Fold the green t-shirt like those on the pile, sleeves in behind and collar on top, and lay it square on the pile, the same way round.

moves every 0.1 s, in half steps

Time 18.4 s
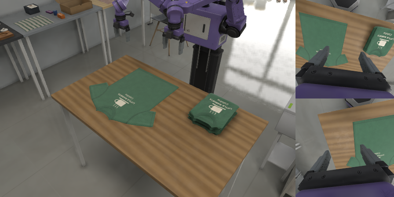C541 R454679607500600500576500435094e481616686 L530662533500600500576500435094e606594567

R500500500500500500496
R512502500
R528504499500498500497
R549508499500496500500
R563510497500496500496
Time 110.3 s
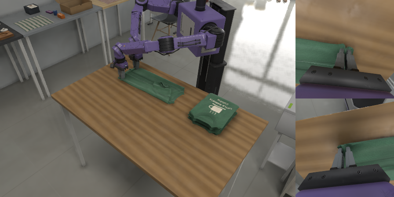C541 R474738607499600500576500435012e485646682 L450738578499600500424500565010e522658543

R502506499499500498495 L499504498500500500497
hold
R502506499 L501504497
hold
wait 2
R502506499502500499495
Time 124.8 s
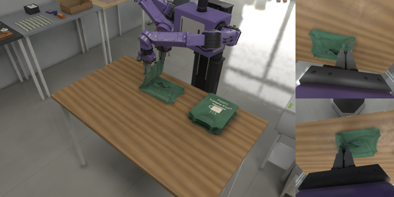C541 R518699568493600498578504438008e483614638 L495699539500600506422496562008e574635510

R484500523500510500500 L475500531500510500500 B500500517
R485500521502508499500e489504524 L476500530500508500500 B500500516
R487500520500508500500 L478500529500506500500 B500500515
R489500519500508500500 L480500525500506500500 B500500513
R488500518500506500500 L481500522501506502500 B500500511
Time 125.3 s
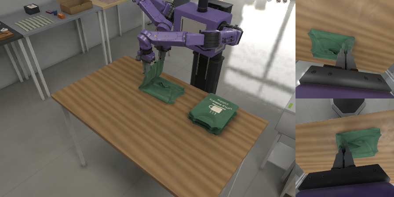C541 R518699569494600498578504437008e480614637 L494699540501600506422496563008e574636514

R488498515500506500500 L483498521501506502500 B500500509
R490500514 L486498519500506500500 B500500508
R492500513501504502500 L488500515 B500500506
R494500509501504502500 L490500514498504501500 B500500504
R495498508500504500500 L492500510 B500500502
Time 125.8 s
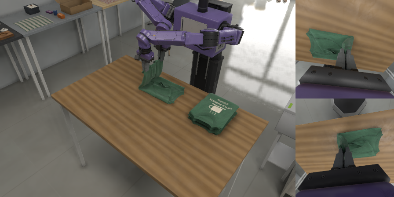C541 R517699570494600498577504436008e479613638 L493699541501600507423496564008e573636517

R497500507 L494500509500502500500
R497500507500502500500 L494500506500502500500
L496500505
hold
R500500500
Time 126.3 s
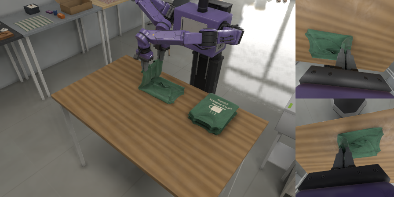C541 R516699571494600498576504435008e479613639 L491699543500600506424496565008e572636518

L500500500
hold
hold
hold
Re490512499
Re473538499
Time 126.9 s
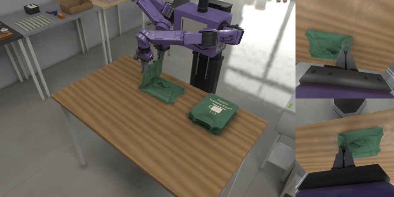C541 R516699571494600499576504435008e478614639 L491699543500600506424496565008e572636518

Re461562499
Re458576498
Re462580496
Re466578496
Re473580491
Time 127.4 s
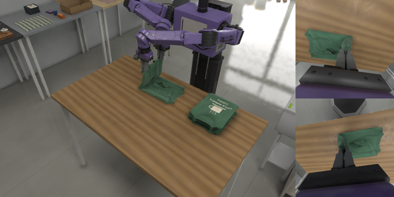C541 R516699571494600499576504435008e469630638 L491699543500600506424496565008e572636518

Re477582491
Re483582489
R509504492501500502500e497556473 L509502492501500502500
R525506479503502505500e512522449 L526504481505500504500
R539508468507502507500e525494429 L539508468507500507500
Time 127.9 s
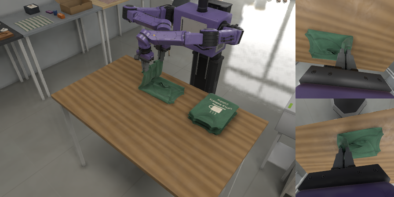C541 R517699570493600499576505435008e467645633 L493699542499600507424495565008e574636516

R546512461509502511500e531484423 L547512462508500509500
R544514462509500511500e536484424 L546516461509500511500
R542516466508500512500e540486426 L542518466511500510500
R539520468507500510500 L539520468511500510500
R539522468508500509500 L539520468509500511500
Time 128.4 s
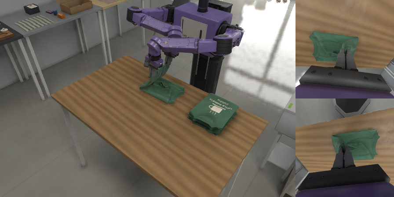C541 R528703561484598507574517435008e476642615 L503703533491598515425483564008e589640504

R537524469509500511500 L539524468509500511500
R535526470509500511500e550500441 L535526470509500511500
R535528473508500512500e547504448 L533528474509500511500
R530530476509500511500e548512450 L530528476508500509500
R528530477507500510500 L528530477508498509500
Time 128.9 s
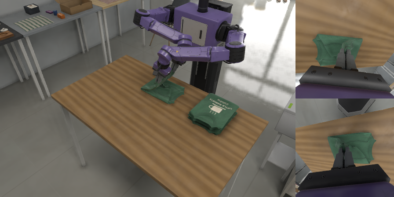C541 R536709554475596515572528437008e488642601 L511709526482596522427472562008e603646497

R525530479507500510500 L526532478508498509500
R523530480507500510500 L524532482508500509500
R520532483508500509500 L521532484508500509500
R519532485507500507500 L519532485507500507500
R516534487506500506500e532524477 L516532485507500507500e530530495
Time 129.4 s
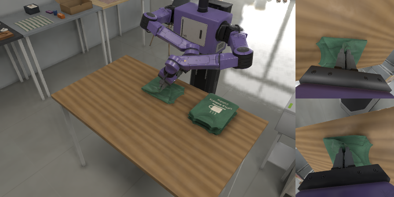C541 R541717550468592521569538439008e499644592 L517717521475593528429463560007e613652495

R514532489504500507500e527532480 L514532489504500507500e527530497
R512532490503500505500e524536482 L512532490504500507500
R512530492503500505500e522530486 L509530492503500505500
R508530495503500505500 L509530492505500504500
R507528496 L507530496
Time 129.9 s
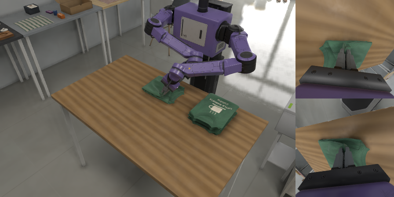C541 R544725547464590525567543440007e505652588 L520725519471590532431457558007e618658494

R507528496502500503500 L507528496502500503500
R505526497 L503528498
R503524498 L503524498
R502524499 L502522499501500502500
R500522500 L500522500
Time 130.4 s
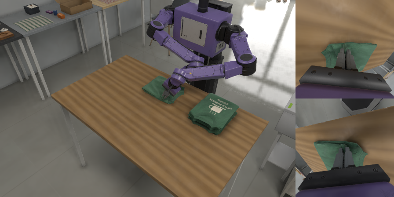C541 R545731546463589526567545441007e508655587 L521731518469589533432455558007e619661494

R500516500e502518499 L500516500
L500508500
hold
R500500500501500502500
hold
